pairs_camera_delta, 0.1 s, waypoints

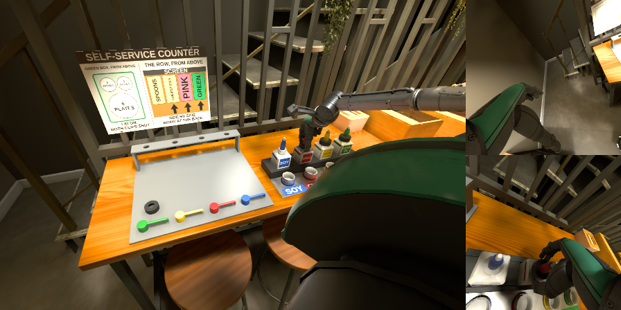R 271 -44 756, 1 81 59, 10 -59 80, 49, tips 15 13 124, 24 77 126, 7 78 125, -10 41 59, -22 40 53. L -492 61 -111, -1 81 59, 71 42 -57, 96, tips 15 12 123, 21 -106 124, 4 -106 125, -13 -107 122, -28 -104 102. Base. Head -45 36. Camera 525, 1 -81 -59

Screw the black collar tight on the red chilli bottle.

R: position x=+0 y=-1 z=+1 rotation rx=+0.0 ry=-19.8 rz=-13.8 grip=-1 thumb thumb_x=+0 thumb_y=+2 thumb_z=+0 index index_x=+0 index_y=+1 index_z=+0 middle middle_x=+0 middle_y=+0 middle_z=+0 ring ring_x=+0 ring_y=-1 ring_z=+6 little little_x=+0 little_y=-1 little_z=+3 | L: position x=-1 y=+0 z=+1 rotation rx=+0.0 ry=-0.1 rz=+0.0 | base forward=+0 left=+0 turn_left=+0.0 | head pan=+0.2 tilt=-0.1
